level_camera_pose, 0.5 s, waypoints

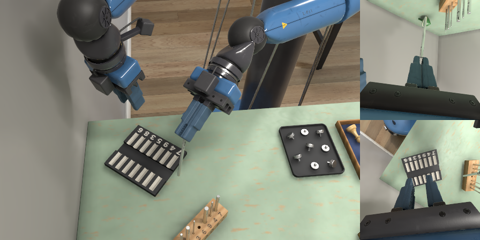R -105 518 440, 18 98 11, 79 -8 -61, 26. L 5 520 355, -55 45 -71, 74 -13 -66, 5. Camera 742, -1 80 59, 100 1 0
R474630360518598511579492439026 L501630339445545429574487434005

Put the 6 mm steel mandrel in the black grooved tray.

R483631354524596516584488447026 L495628361442514420577479440000
